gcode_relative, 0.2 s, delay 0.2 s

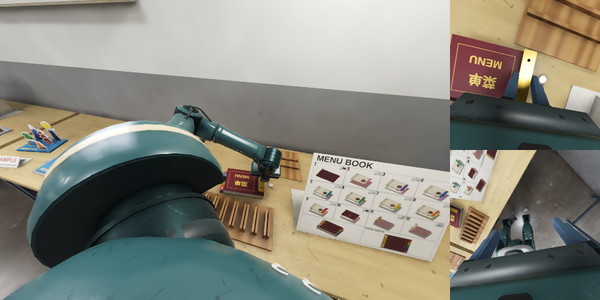R 375 -182 457, 0 0 -100, 0 -100 0, 110. L 447 366 65, 26 29 -92, 75 -66 0, 25. Base. Head 59 40. Camera 73 73 602, 40 65 -64, 86 -52 0

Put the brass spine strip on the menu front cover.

T2 G91 G1 X-0.1 Y-0.1 Z-4.7 A0.0 B0.0 C0.0 S0.0
